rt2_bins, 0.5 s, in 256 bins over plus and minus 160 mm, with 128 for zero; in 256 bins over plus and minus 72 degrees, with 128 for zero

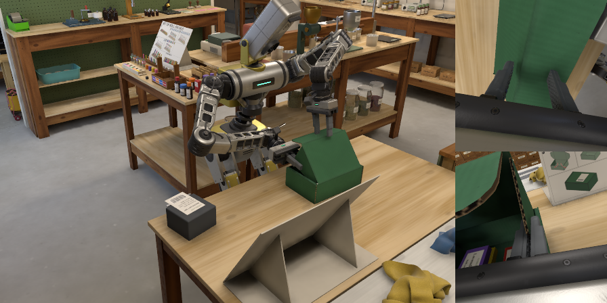R 494 -133 106, 99 -6 -14, -6 -100 -4, 2. L 479 -17 203, 21 0 -98, -98 0 -21, 50. Base. Camera 1437 -1091 842, -74 50 -46, 57 82 -1

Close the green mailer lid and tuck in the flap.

0 128 128 128 128 128 128 255 138 128 107 129 128 128 169 128 128 128
